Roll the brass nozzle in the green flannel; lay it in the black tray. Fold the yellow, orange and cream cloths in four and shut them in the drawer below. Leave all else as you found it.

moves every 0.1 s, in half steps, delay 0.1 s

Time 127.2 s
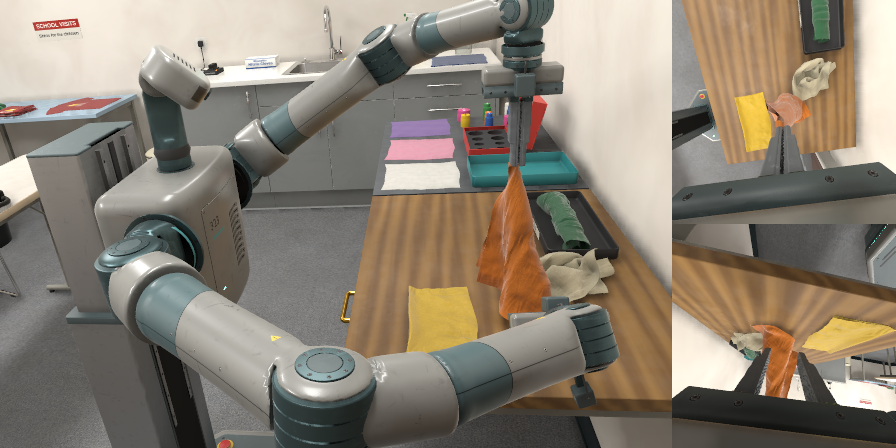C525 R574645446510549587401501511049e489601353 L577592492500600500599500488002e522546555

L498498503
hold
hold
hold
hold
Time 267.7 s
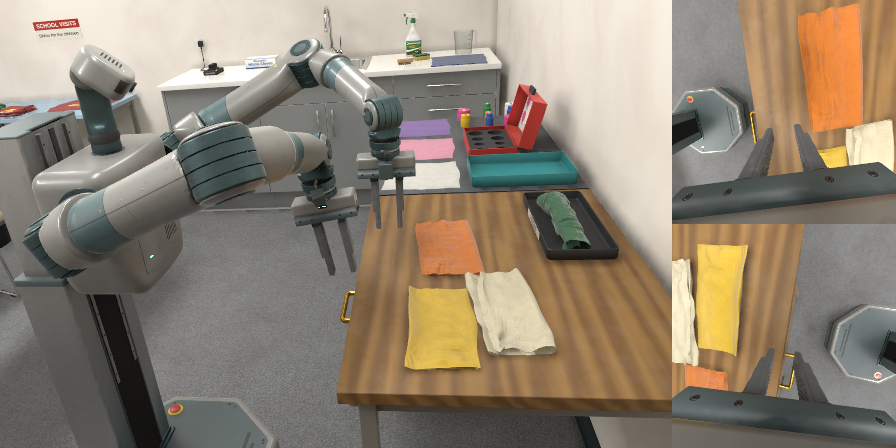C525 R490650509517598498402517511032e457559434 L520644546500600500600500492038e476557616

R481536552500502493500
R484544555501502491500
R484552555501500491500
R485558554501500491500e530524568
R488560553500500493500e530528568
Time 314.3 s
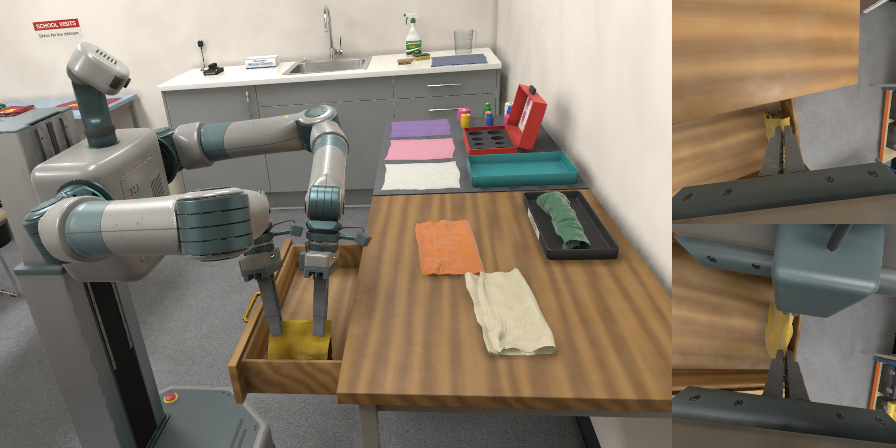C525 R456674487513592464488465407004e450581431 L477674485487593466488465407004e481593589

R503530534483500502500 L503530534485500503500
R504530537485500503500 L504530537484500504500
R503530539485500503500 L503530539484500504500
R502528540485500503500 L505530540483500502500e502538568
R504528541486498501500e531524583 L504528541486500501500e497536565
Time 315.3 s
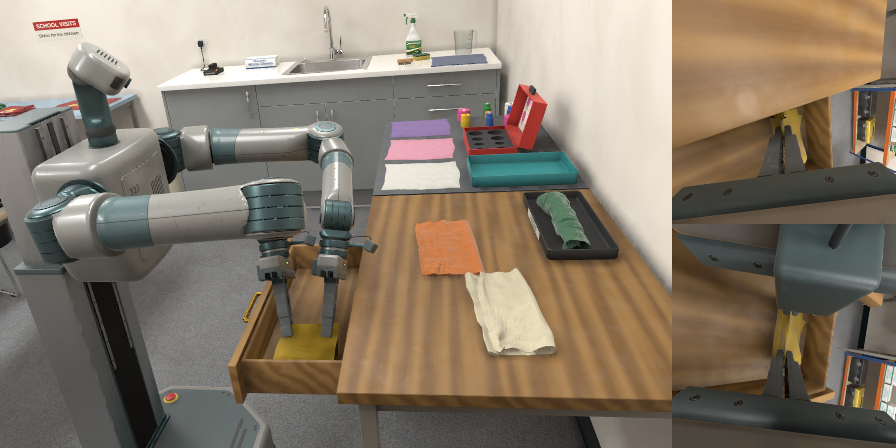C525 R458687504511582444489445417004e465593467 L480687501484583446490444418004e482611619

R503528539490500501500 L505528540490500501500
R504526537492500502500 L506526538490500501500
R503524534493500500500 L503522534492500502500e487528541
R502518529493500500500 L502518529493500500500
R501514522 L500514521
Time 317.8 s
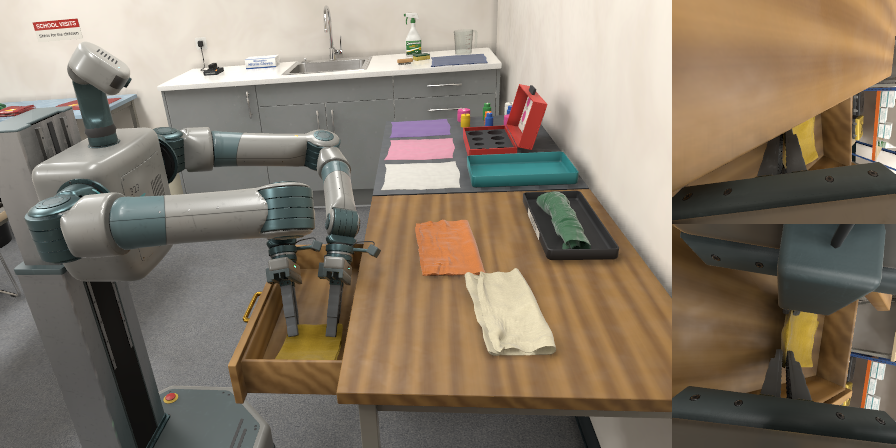C525 R460695515510576436490437423022e468601487 L481695512484577439490437423023e478621634

R499492506e500486507 L498492508
R499494513 L500494512
R501494519500500500504 L499496518500500500504
R503494527 L503494527
R503494534 L503494534
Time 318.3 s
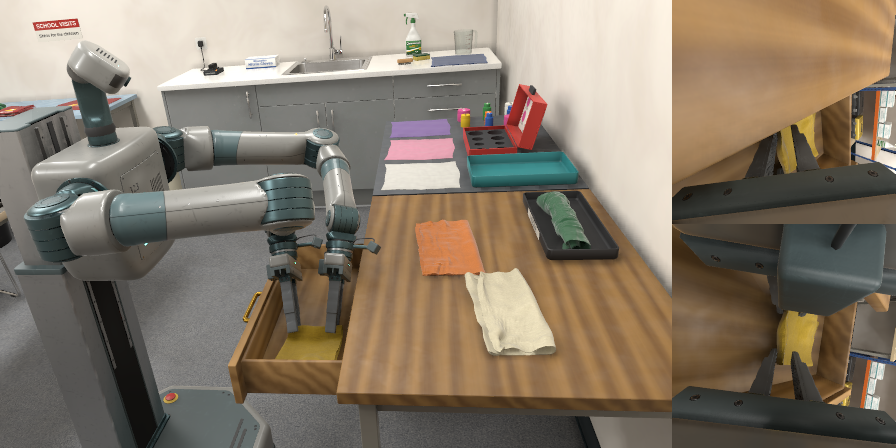C525 R460694518510576436490437423026e468599490 L481694515484577439490437423027e477620638

R503494539 L504492537
R504494537500500500504 L503492539500500500504
R502492532 L502492532
R502490524502500501504 L502492524502500501504
R500486516504500500500 L501486514504500500500
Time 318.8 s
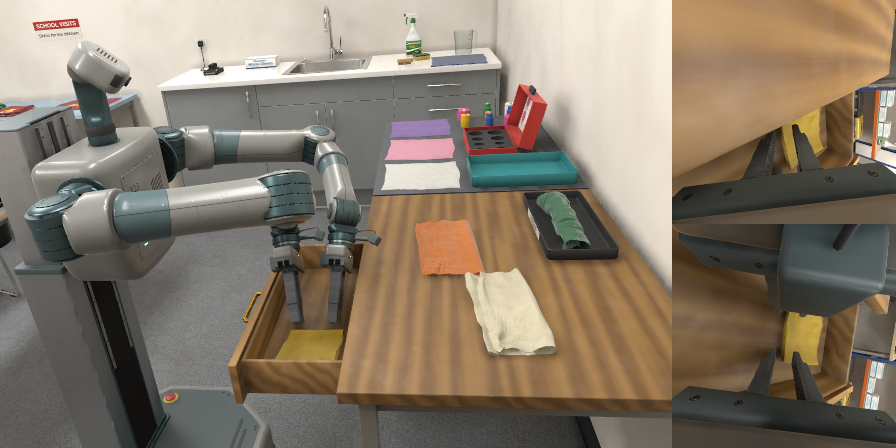C525 R461693526509576436490437423034e467600497 L482693523484577438490437423035e474619645

R499480509507500500504 L499478509505500499504e504474500
R500470504511500497500 L499468506511500497500
R500460504516500496504 L500460504515500497504
R501450505521500496500 L502450504521500496500
R501444505523500497504 L503446506525500496504
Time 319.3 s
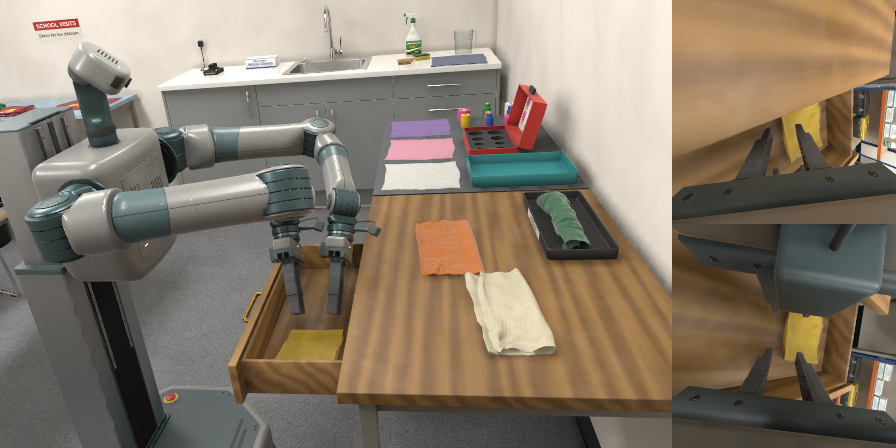C525 R461687529510581442489443418042e467594491 L483687526484582444490442419042e476610643

R501442505525500496500 L503442506527500497500
R501440505527500497504 L503440506527500497504
R501442505525500496500 L504442505527500497500e510426455
R501446505525500496505 L506446506525500496505
R505450503524500495500 L511450502524500495500
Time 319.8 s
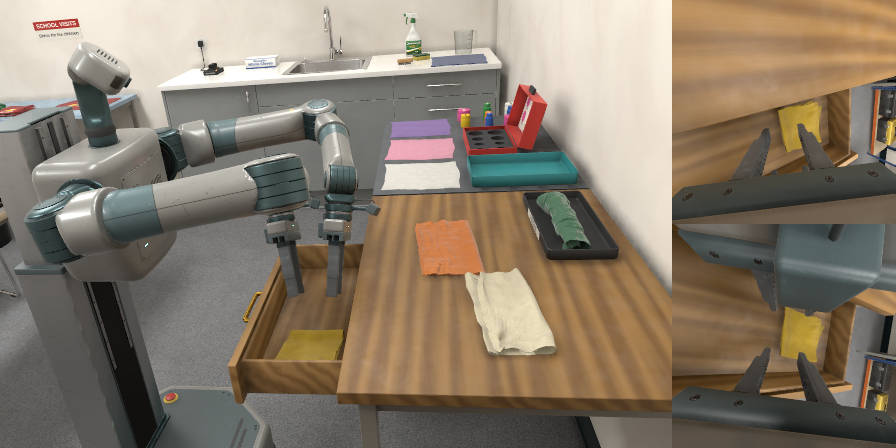C525 R462674530513591459489461409055e466585477 L484674527486591462489460409056e479594634

R510452499523500497505 L514452496524500495505
R517452491523500497500 L525452489524500495500
R523452484523500497505e478476422 L532452484524500498505
R531452479523500497500 L541450478524500498500
R535452476523500497505 L545450475524500495505
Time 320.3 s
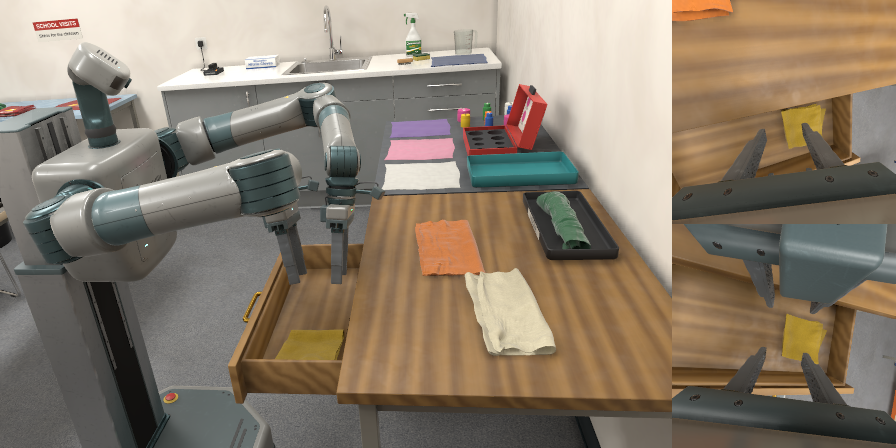C525 R466664529515596476488478403064e462579461 L490664526488597479488478403065e480583620

R536454475523500497500 L548452473524500495500
R536456475523500497505 L547456472521500496505e495468409
R533460475520500498500 L543460474518500497500
R529466478516500496505 L538466478516500496505
R523474484511500497500 L531474483514500496500
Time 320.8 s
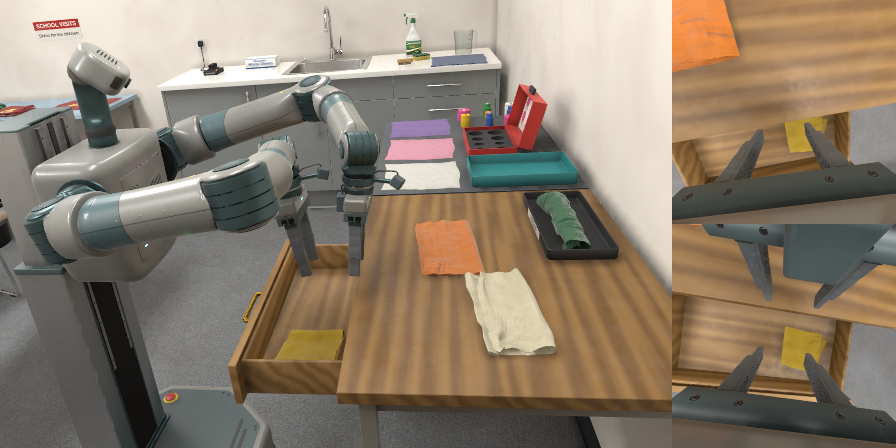C525 R474654523516598493488495401080e455578443 L501654520490599496488494401081e479576601

R517482491508500498500 L520482489
R509490496 L510490494
L504494500501500498500
hold
R497498501
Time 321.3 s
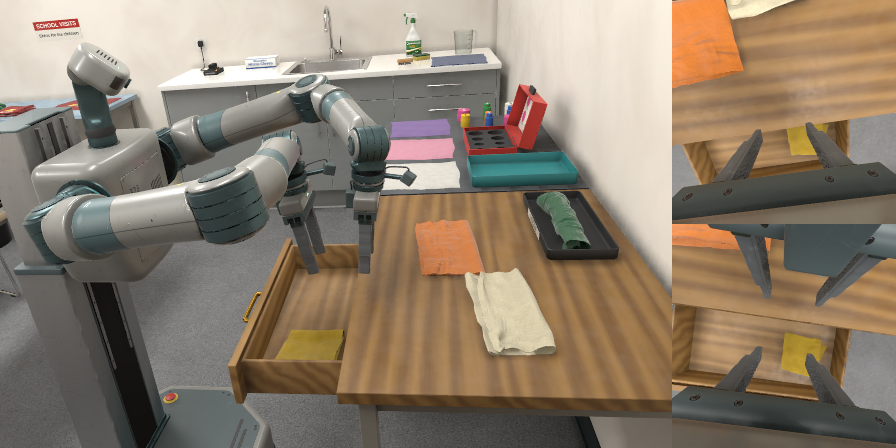C525 R477651521517598498488500401079e453578439 L505651518491600501487500401080e478575596

hold
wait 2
R498498503
L498500503
hold
hold
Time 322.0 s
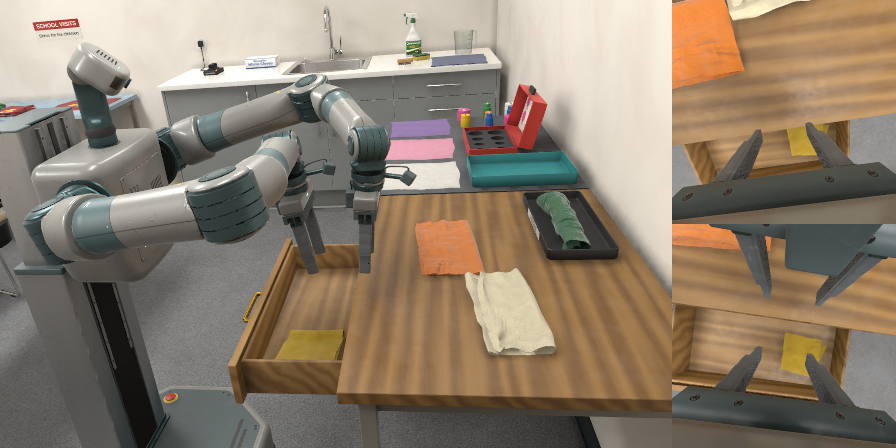C525 R477651522517598498488500401079e454578440 L505651518492600501487500401080e479575596

hold
hold
B504504500
B511510500
B519518500
B527526500
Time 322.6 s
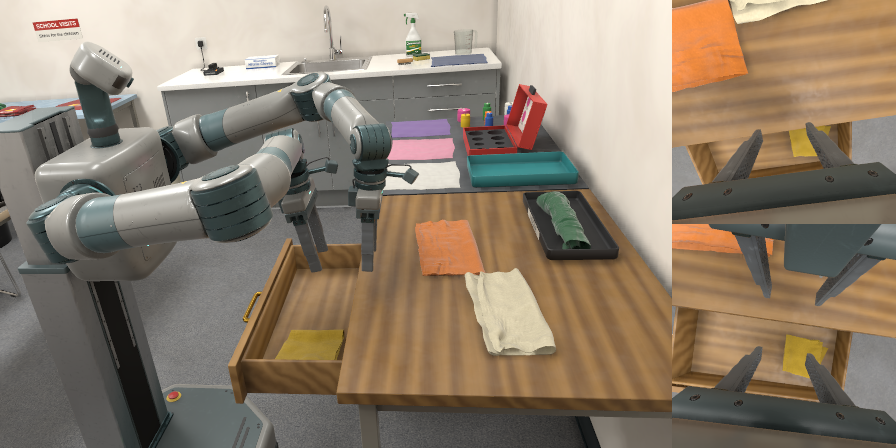C525 R482651525518598498488500401079e458578443 L509651521492600501487500401080e483575600

B534533500
B539537500
B543541500
B546543500
B547545500
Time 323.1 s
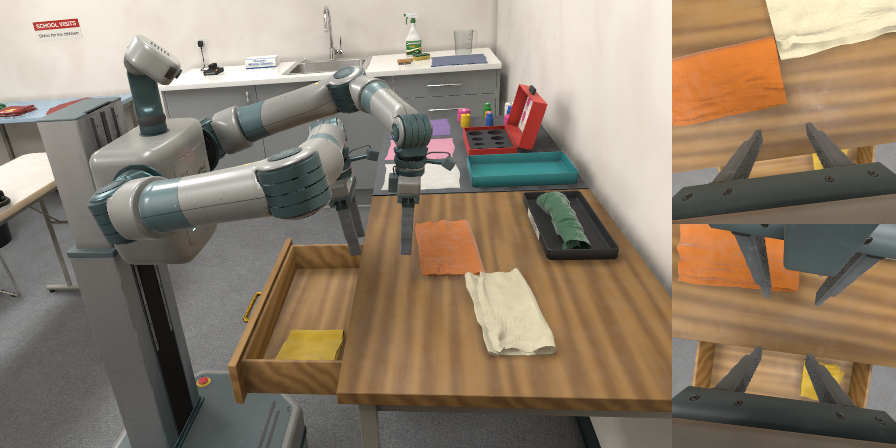C525 R506651543517598498488500401079e483578461 L534651539492600501487500401080e508575618

B546545500
B545543500
B542539500
B537535500
B530530500
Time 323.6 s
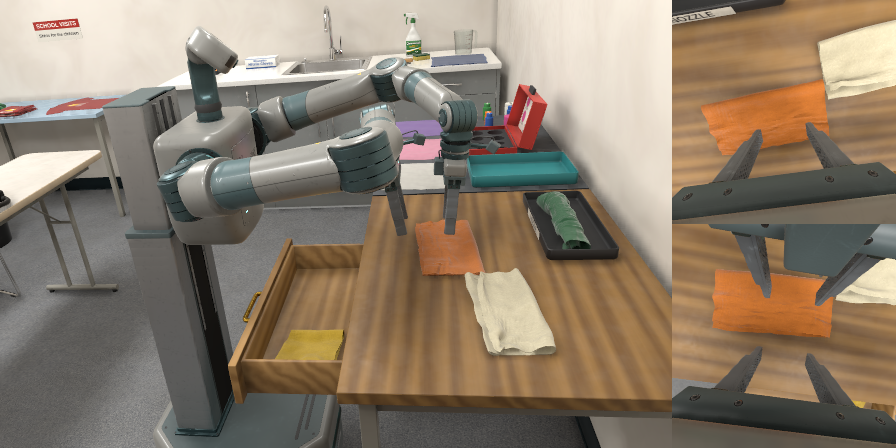C525 R531651561517598498488500401079e505578477 L558651558492600501487499401080e530575634

B524523500
B516515500
B508508500
hold
hold
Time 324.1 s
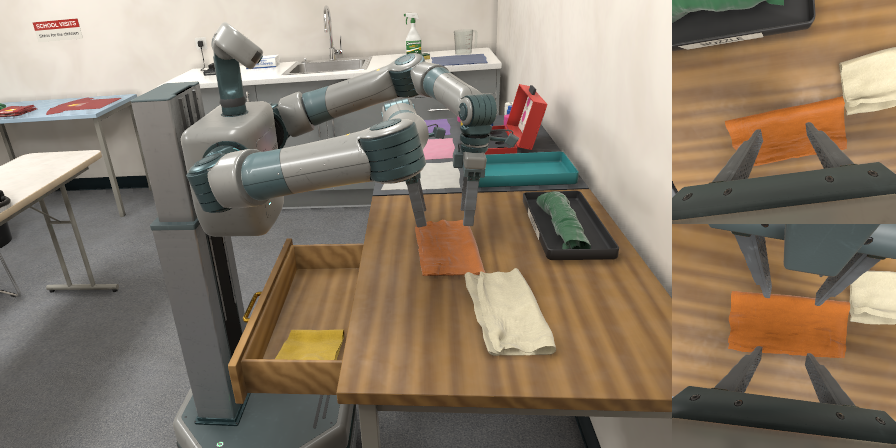C525 R541651569517598498488500401079e518578487 L569651566492600501487499401080e543575644

hold
hold
hold
hold
hold
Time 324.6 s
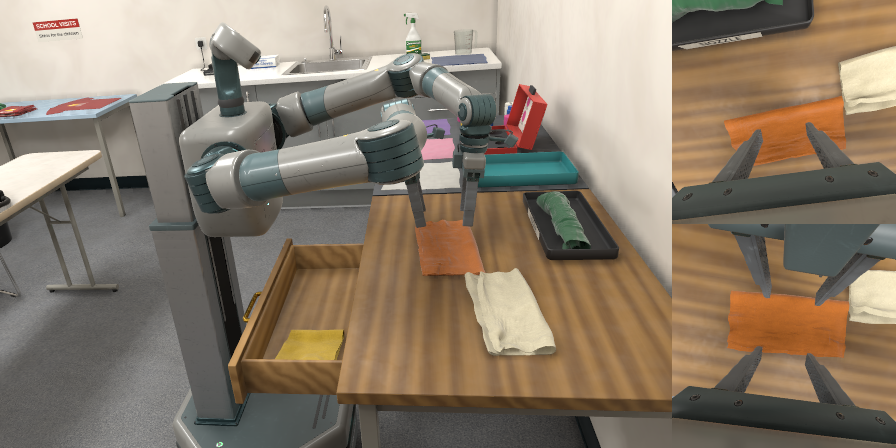C525 R541651569517598498488500401079e518578487 L569651565492600501487500401080e543575644

R497498501 L497498501
R497502501 L499502502
R500508500500498500500 L499508502
R500516500 L502516501500498500500
R501524498500496500500 L502522501
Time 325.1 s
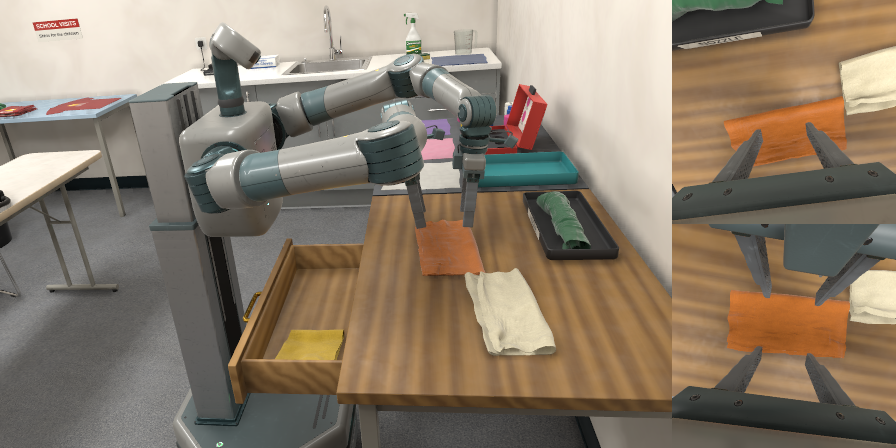C525 R541652569517598498488500401079e518579487 L569652565492600501487500401080e543575644

R499530497500496500500 L504530500500496500500
R499534497500494500500 L504534500500496500500
R501538498500494500500 L503538499500496500500
R501540498500494500500 L503540499500496500500
R501540498 L504540500e504524493
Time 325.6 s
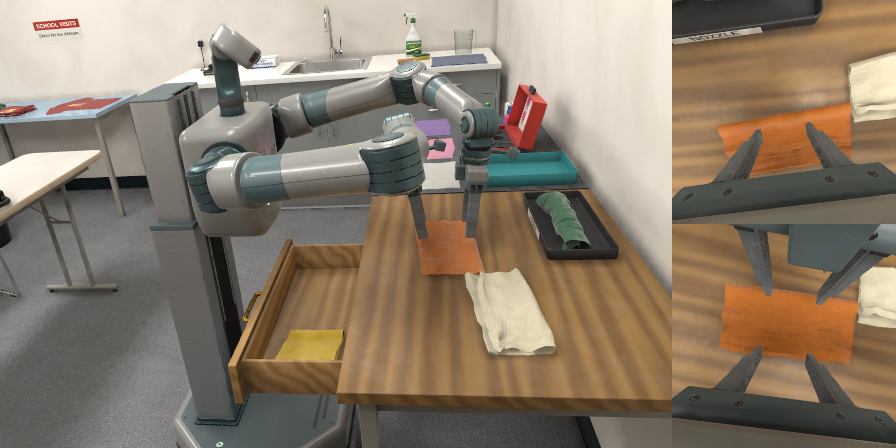C525 R542661568517599499493500400079e519585486 L570661565491600501491500400080e544581643

R499538497500496500500 L503538502500496500500e504524493
R499534497500496500500 L502534501e502518492
R498528499 L500530500e502518492
R500524500 L499524502e503518495
R499520502 L497518501
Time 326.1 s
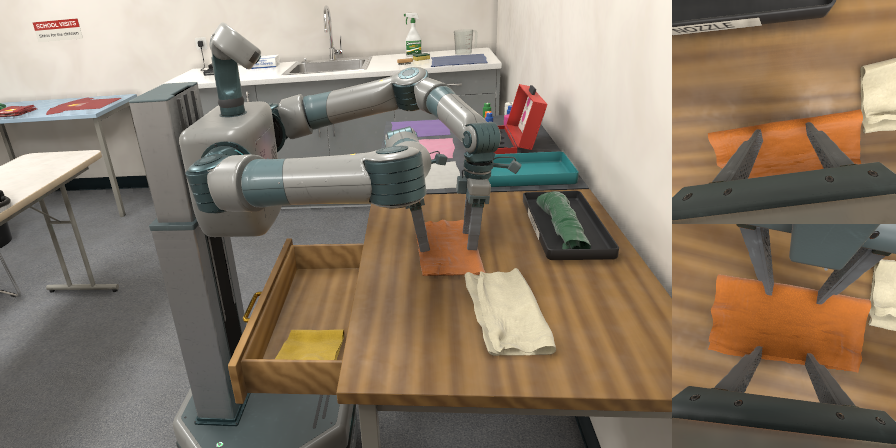C525 R542668568517599499495500400079e519589485 L571668565491600501492500400080e545584642

R499516502 L497514501
R499510502 L497510501
R497506501 L499506502
hold
R497506501500500500494 L499504502500500500493
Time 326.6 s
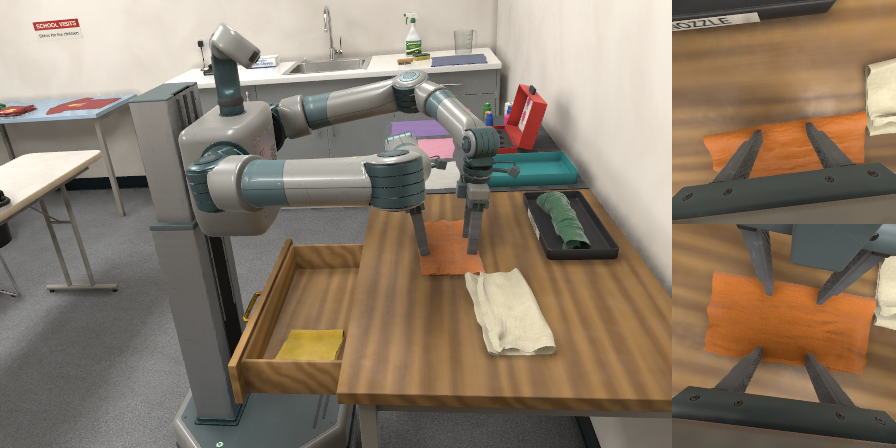C525 R542670568517598499495500400079e519591485 L571671565491600501492500400080e545586642

hold
R497506501500500500497
hold
R497506501500500500495 L499504502500500500494
hold
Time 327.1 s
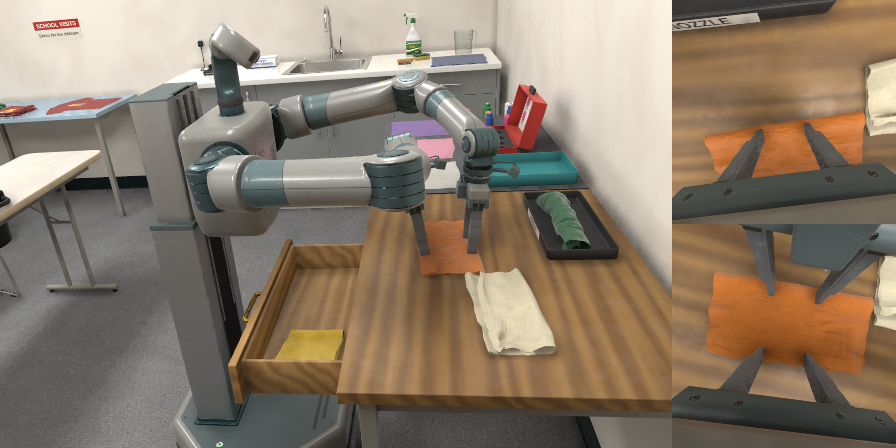C525 R542670568518598499495500400067e519591485 L571671565492600501492500400068e545586642

L499504502500500500497
hold
R497506501500500500493 L497504501500500500495
hold
R497506501500500500493 L499504502500500500493
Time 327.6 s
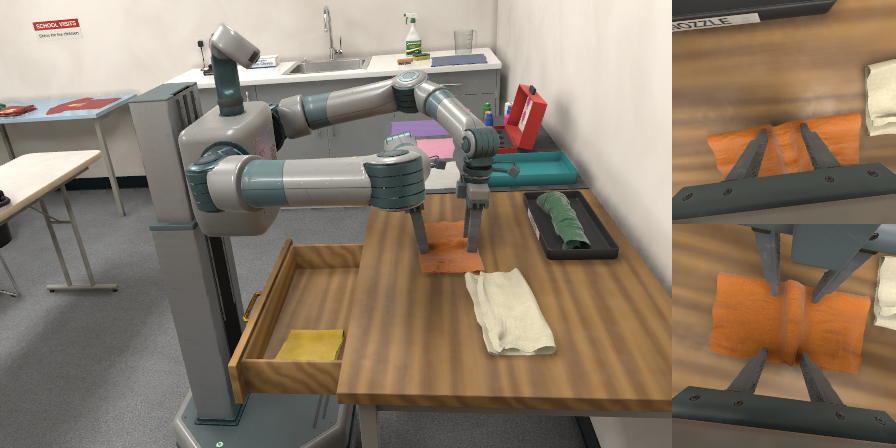C525 R542670568518598499495500400060e519591485 L571671565492600501493500400060e545586642

hold
R498506499499500502493 L499504502500500500493
hold
R497506501499500502493 L497504501502500501494
R497506501500500500500
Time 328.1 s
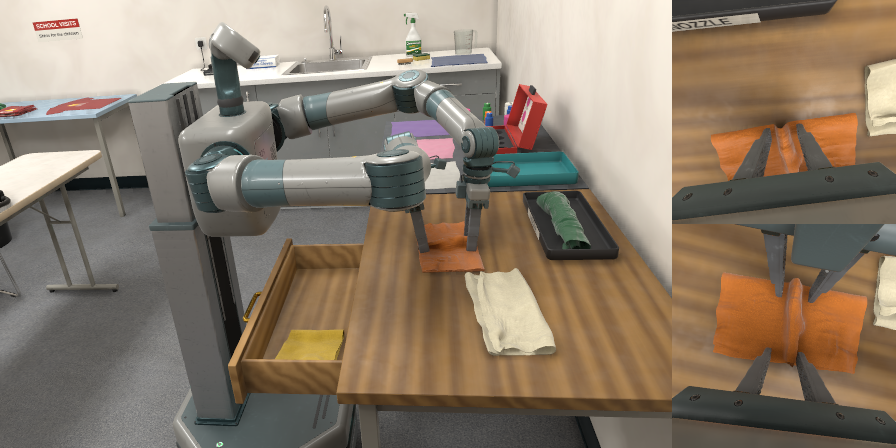C525 R542670568518598499495500400040e520591485 L571671565492600500493500400041e545586642

L497504501500500500497
hold
L498504503
hold
R498506499500500500493 L498504503501500503495
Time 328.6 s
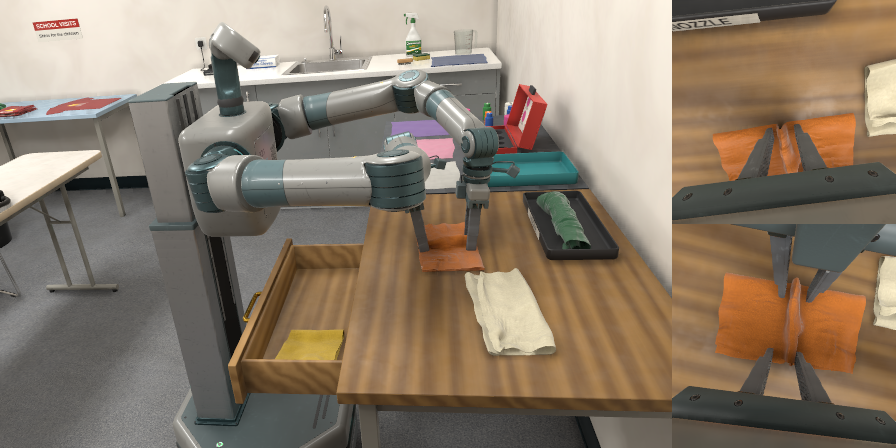C525 R542670568518598499495500400040e520591485 L571671565492600500493500400038e545586642

hold
hold
hold
R497506501499500502493 L499504502500500500494
hold
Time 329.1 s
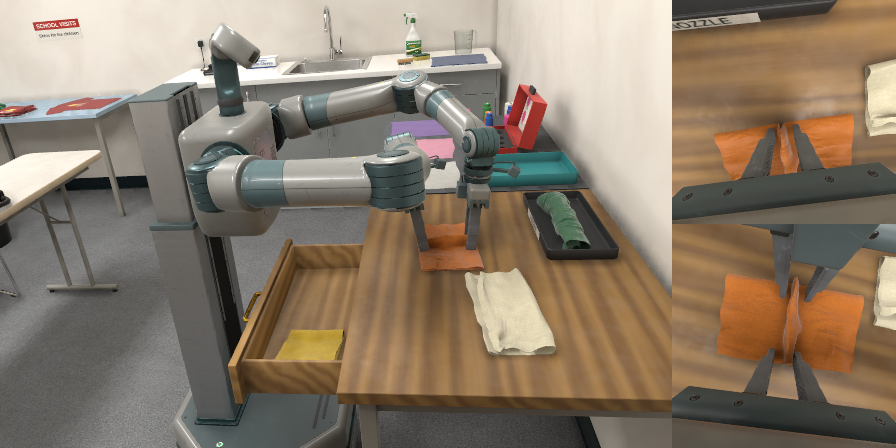C525 R542670568518598499495500400027e519591485 L571671565491600500493500400028e545586642

L499504502500500500497
hold
R497506501500500500493 L499504502500500500495
hold
R497506501500500500493 L499504502500500500493
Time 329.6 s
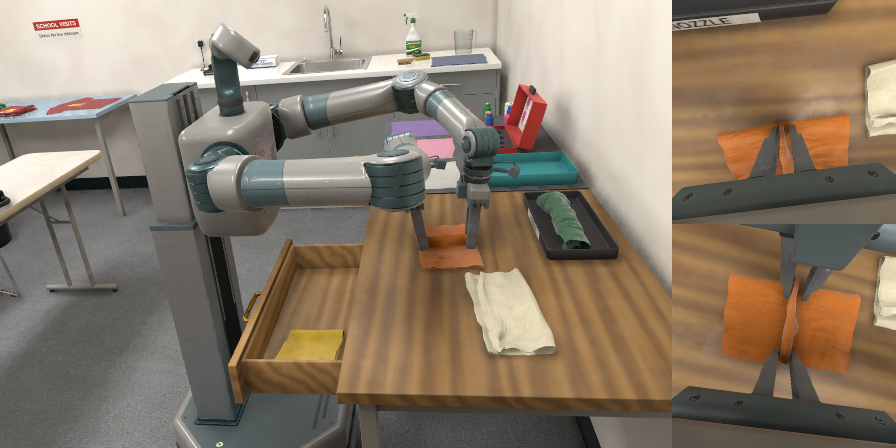C525 R542670568518598499495500400020e520591485 L571671565492600500493500400020e545586642

hold
R497506501500500500494 L498504503500502500495
hold
L498504503502500501497
hold
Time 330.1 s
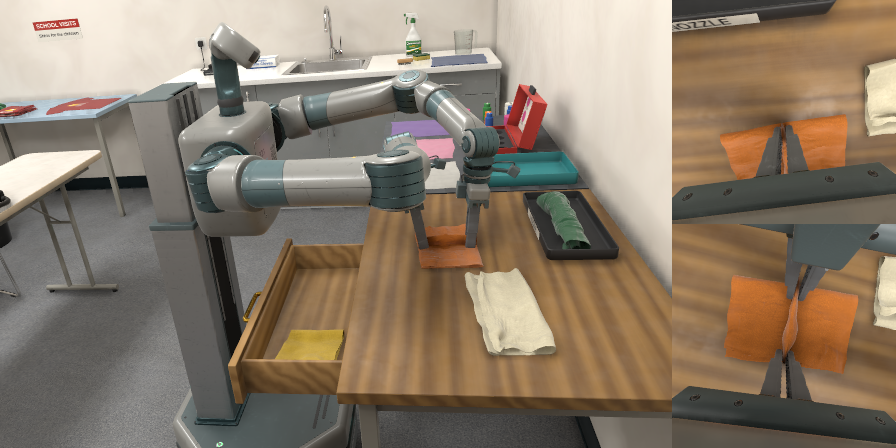C525 R542670568518598499495500400008e519591485 L571671565492600500493500400006e545586642

L497504501502500501503
L497504501500500500500
hold
L499504502500500500495
hold
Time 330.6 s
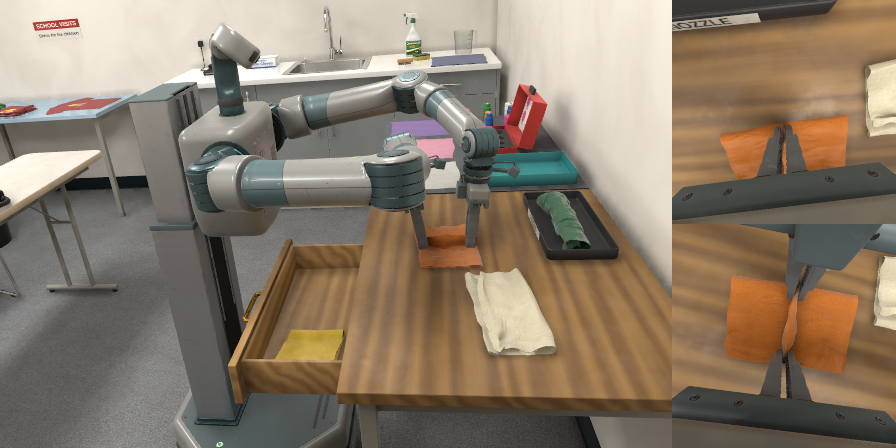C525 R542670568518598499495500400008e520591485 L571671565492600501493500400006e545586642

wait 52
R498504499
L497502501
R498500499499500502495 L497500501
R497498501 L497498501
R497494501 L497494501
R497490501 L497490501
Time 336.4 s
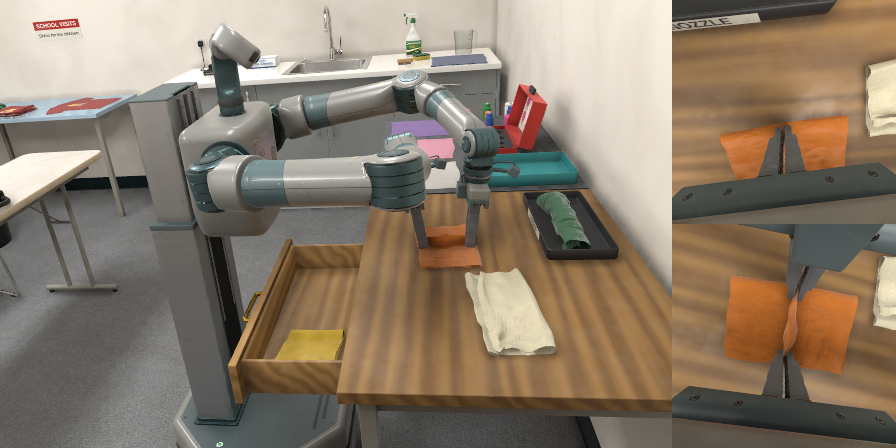C525 R542670568517598499495500400004e519591485 L571671565492600501493500400005e545586642

R497484501 L499484502
R499478502500502500500 L499478502500502500500
R499472502500504500500 L497472501
R499466502500506500500 L497466501500504500500
R496460502500506500500 L497460501
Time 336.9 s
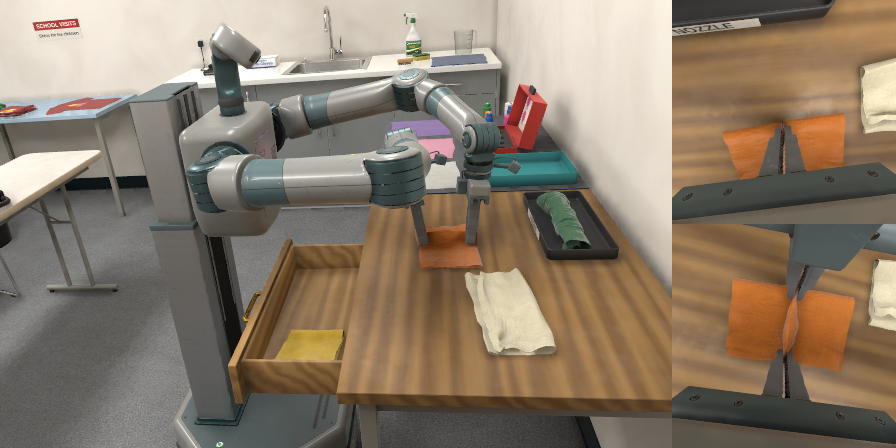C525 R542666568517598499494500400004e519588485 L571666565491600501492500400005e545584642

R496456502500506500500 L497454501500504500500e494476494
R496452502500506500500 L496450500500504500500
R496450502500506500500e494464503 L496448500500504500500
R496452502500506500500e494466503 L496448500500504500500
R496450502 L495448501500504500500
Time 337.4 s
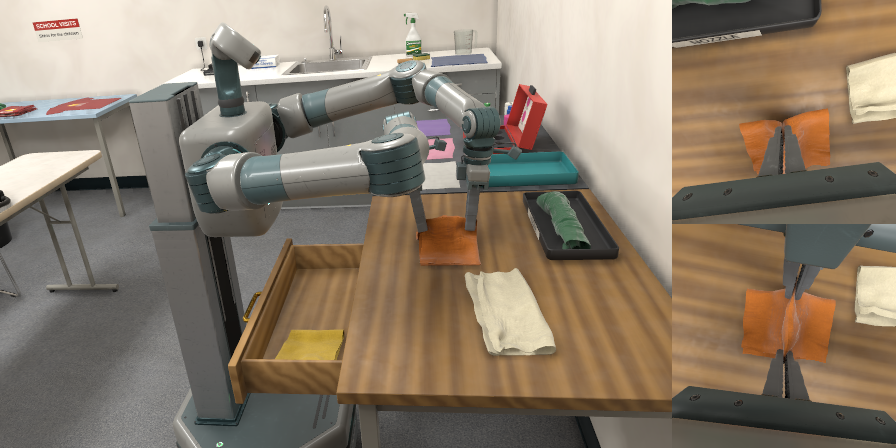C525 R542656568517598498489500401004e518581486 L571656565492600501489500401005e543578642

R496448502 L495448504
R497444505500502500500 L495444504
R496442507 L494440506502500501500e491470495
R494440510 L493440508
R493448512503500499500 L495446509503500499500
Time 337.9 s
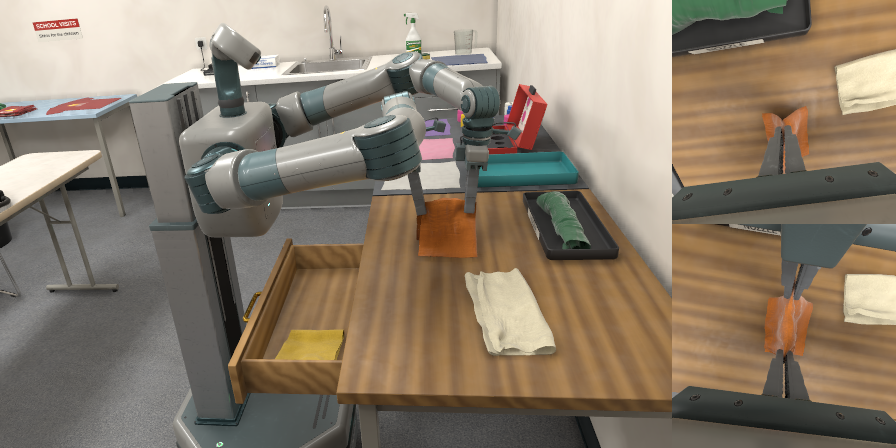C525 R542644569517598498487500401004e516573487 L570644565491600502488501401005e541571642

R494458515 L493458512
R492470518503500499500 L492470518503500499500
R487480527503500499500 L488482525503500499500
R481486537503500499500 L481488537504500500500
R475490548504500500500 L475488548504500500500e497486537
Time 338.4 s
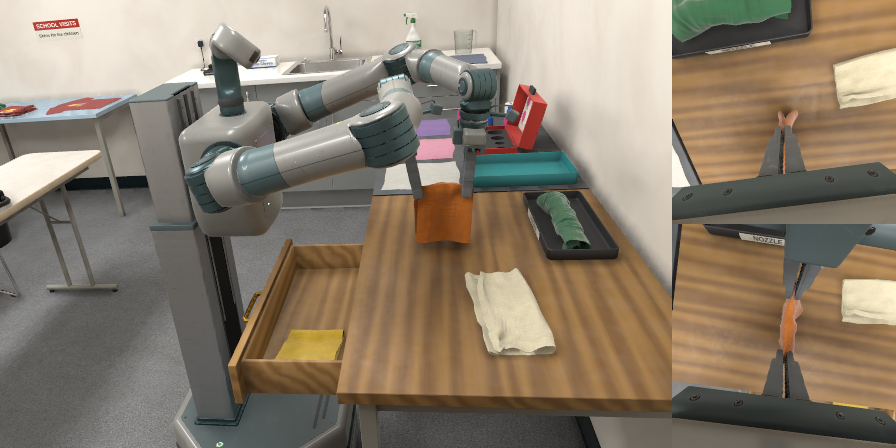C525 R540637572518598500487502401004e516570488 L569637568492600503488502401005e540567644

R471490557505500499500 L469488556504500500500e495482548
R466492561505500499500 L466490561504500500500
R465492563505500499500 L465492563504500500500
R466494561504500500500 L468494562505500499500
R469494556504500500500e512488544 L471494557
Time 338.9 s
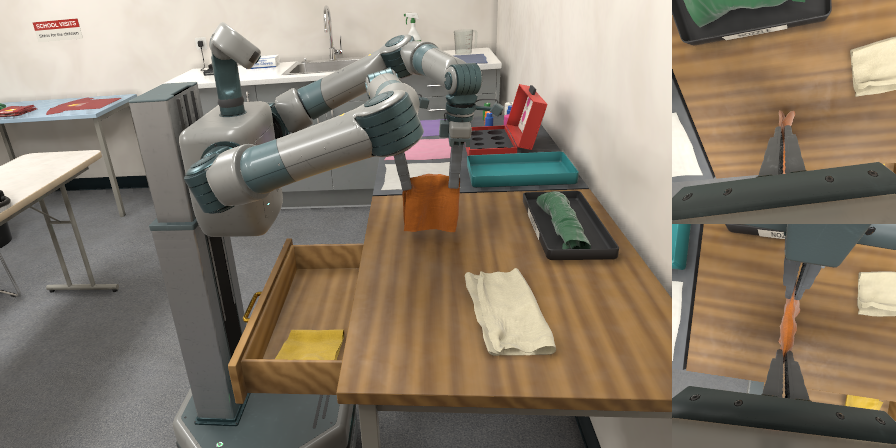C525 R533635585518598504487506401004e519567499 L562635581492599507488506401005e539563658

R474494549504500500500 L472496551504500500500
R478496538 L478496538
R484496528 L485496526503500502500e495494516
R492498514503500499500 L492496514
hold
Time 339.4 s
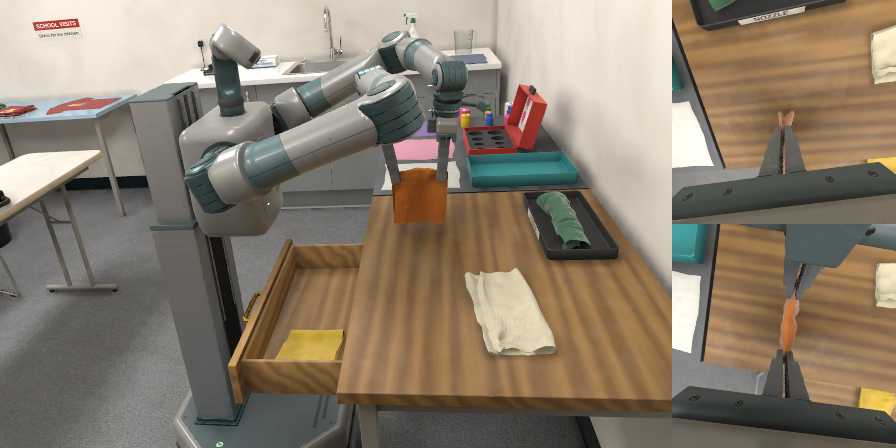C525 R528634594518598506487508401004e521565506 L557634591492599509488508401005e537561665

hold
hold
hold
hold
L496498500
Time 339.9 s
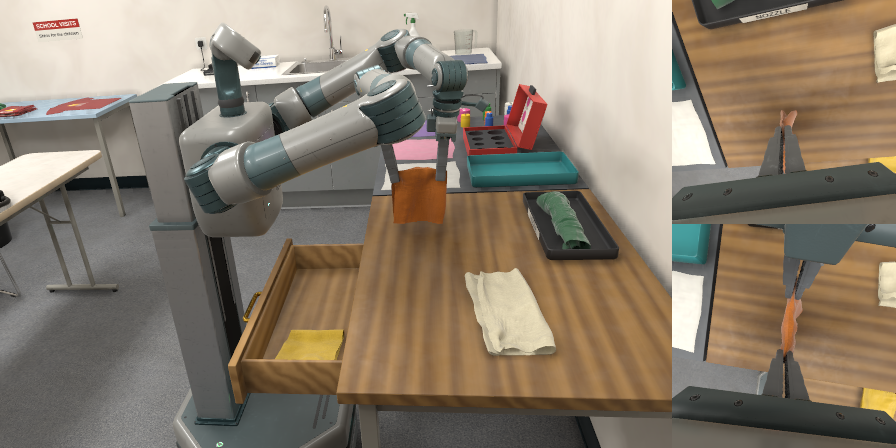C525 R528634595518598507488509401004e521565506 L557634591492599510488509401005e537561666

hold
hold
hold
hold
B499500500
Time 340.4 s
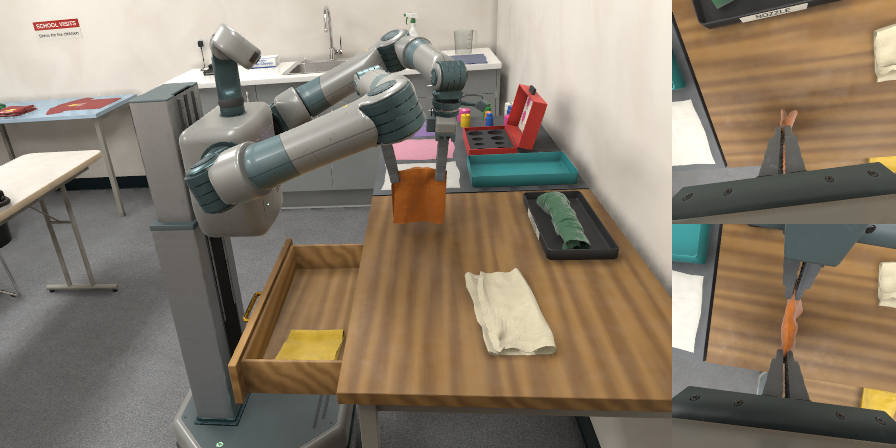C525 R528634595518598507488509401004e521565506 L556634591492599510488509401005e537561666

B493498500
B482494500
L492496498 B470490501
B458487501
B449484501
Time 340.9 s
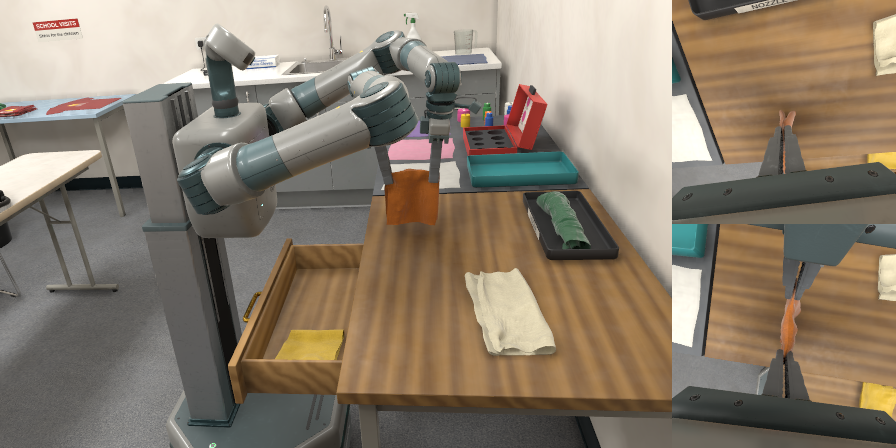C525 R519634593518598507488509401004e508565504 L547634590491599510488508401005e524560664

L496498500501502498500 B444482501
B442481501
B442482501
L501500498 B445483501
B451485500
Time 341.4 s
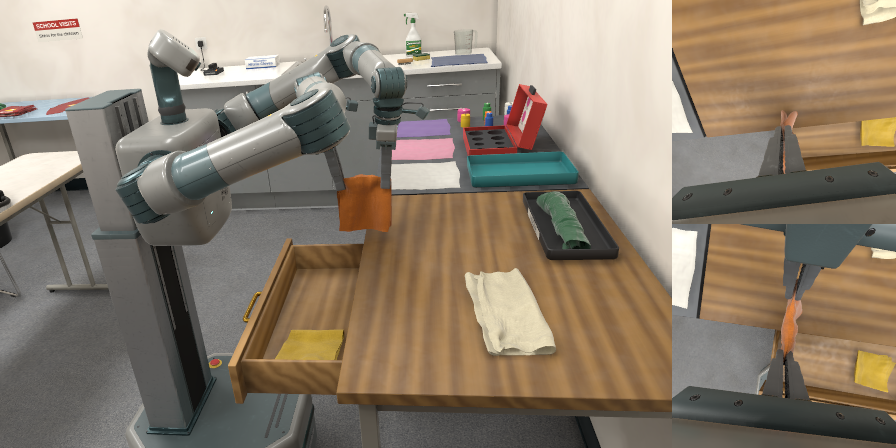C525 R486634587518598507488509401004e476565498 L514634584492599510487509401005e492561658

B459487500
B470490501
B482494501
hold
hold
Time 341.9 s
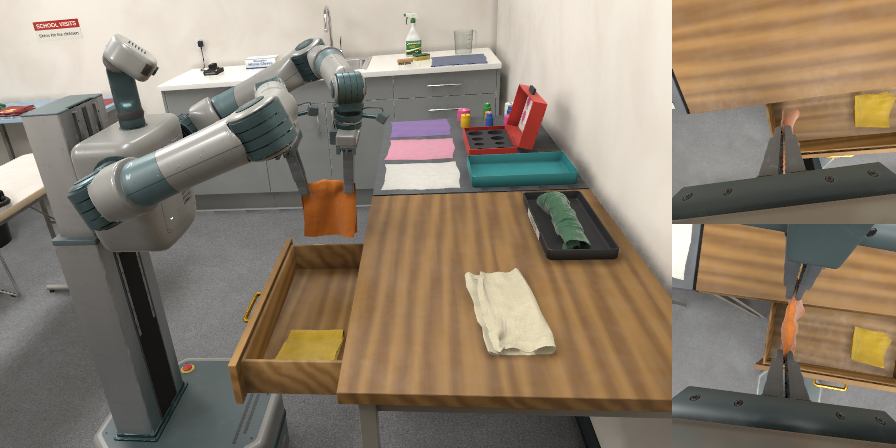C525 R468634584519598507488509401004e462566496 L496634581493599510488509401005e477561655

hold
hold
hold
hold
hold
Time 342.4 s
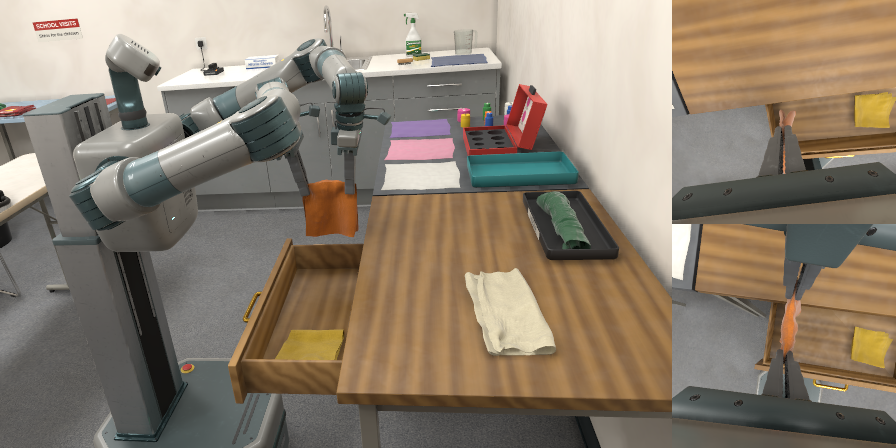C525 R469634585518598507488509401004e462565496 L497634581492599510488509401005e477560655

hold
hold
hold
R496498500
hold
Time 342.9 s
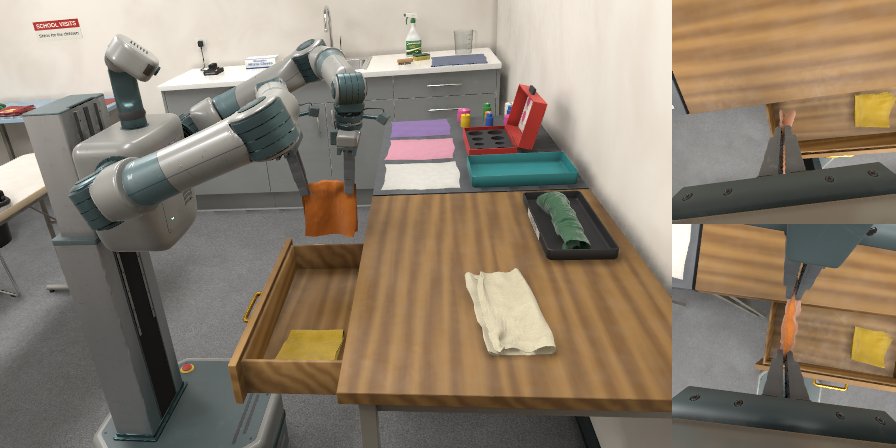C525 R469634585518598507488509401004e462565496 L497634581492599510488509401005e477561655

R498498499
hold
hold
hold
hold
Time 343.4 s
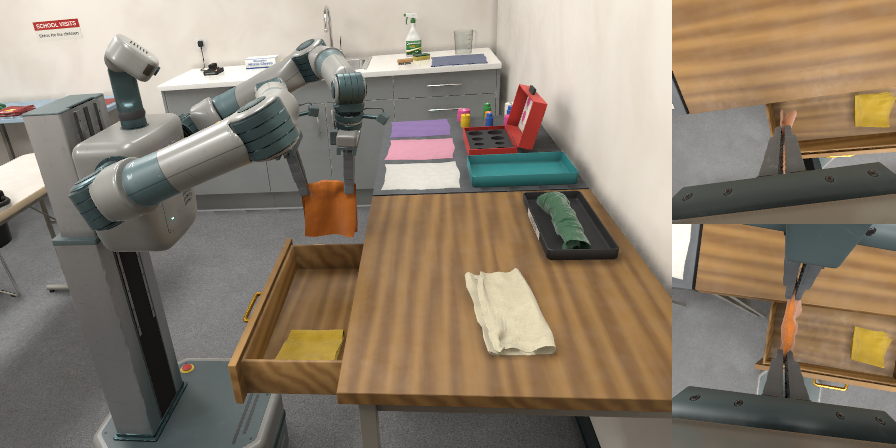C525 R469634584518598507488509401004e462565496 L497634581492599510488509401005e477561655

hold
hold
hold
hold
hold
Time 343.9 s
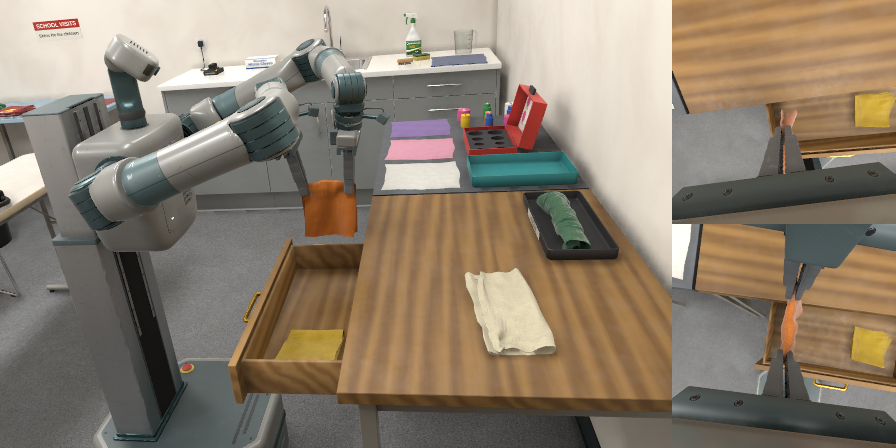C525 R469634584518598507488509401004e462565496 L497634581492599510488509401005e477561655

hold
hold
R495508504 L496506502501500498500
R493518508503500499500 L493518508504500498500
R490534513506500501500 L490534513505500496500
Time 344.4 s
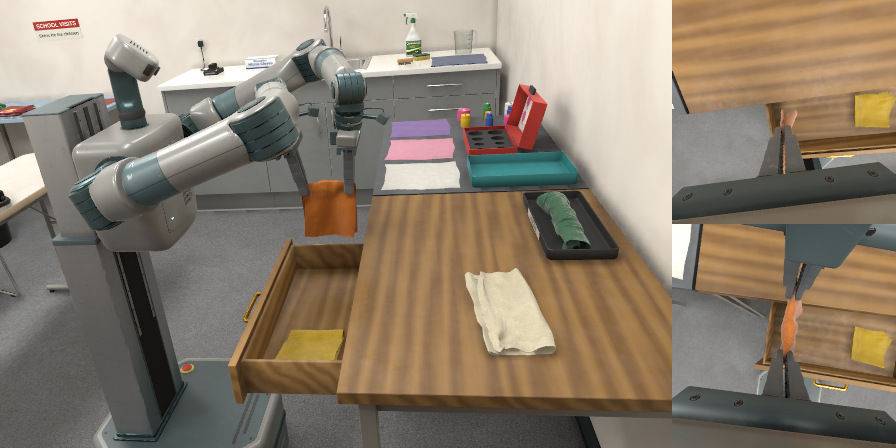C525 R469634585518598507488509401004e462565496 L497634581493599510488509401005e477561655

R490546517509500501500 L487546518507502495500
R487558522511500502500 L487558522508502493500
R485564526511500502500 L487564527511502493500e508518498
R486566529512500503500 L488566528511502493500e508520498
R487562530515500502500 L488562528511502493500e507518495
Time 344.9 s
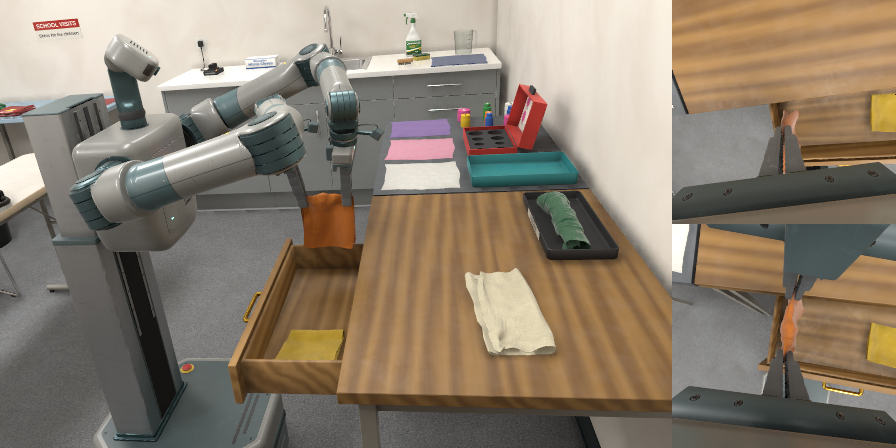C525 R467645589517598513488515402004e465574497 L495645585497599516488515402005e479564656

R492556534517500498500 L492558534515500495500e508520491
R494552538518500497500 L496552539517500494500
R497548537520500498500 L497546537519500495500
R499544534520500498500 L499544534518500497500
R500540521520500498500 L499540522518500497500
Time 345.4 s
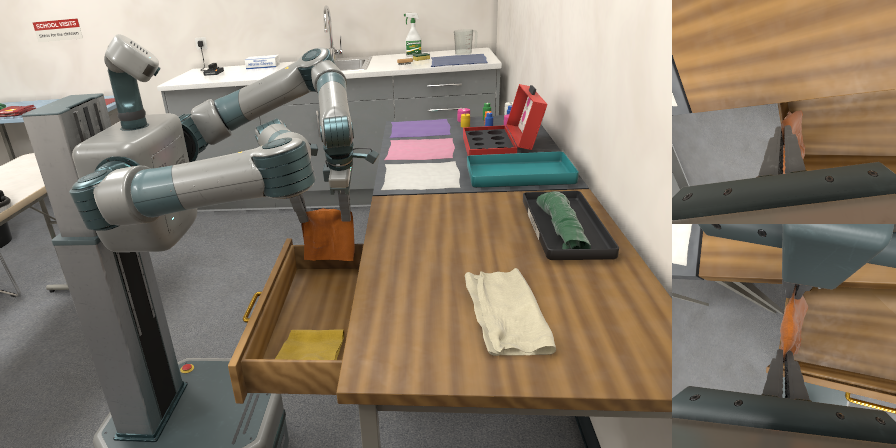C525 R465660597517595526488528405004e469590497 L493660594501596528488528405005e480568654

R499536509517500498500 L498536511517500498500
R497532501515500497500e494544466 L498530499515500497500
R496528495514500496500 L497528494514500496500
R495530485513500498500 L496530484514500496500
R494532475513500498500 L494530475513500498500
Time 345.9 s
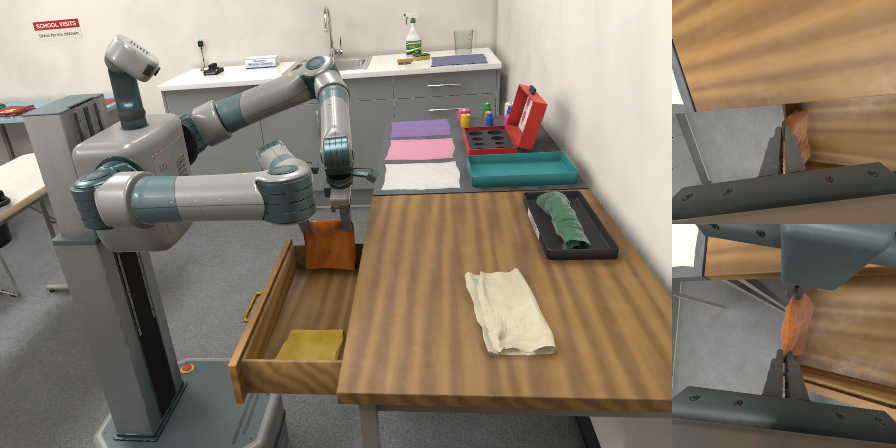C525 R465668599519591538489540409004e468600490 L493668595503592540489540409005e483573644

R494532462513500498500 L493532464513500498500e505524429
R491532456511500497500 L491532456510500499500e502526425
R491532453510500499500 L491532453511500497500
R491534453510500499500 L491532453508500498500
R492534454510500499500 L491534453508502498500
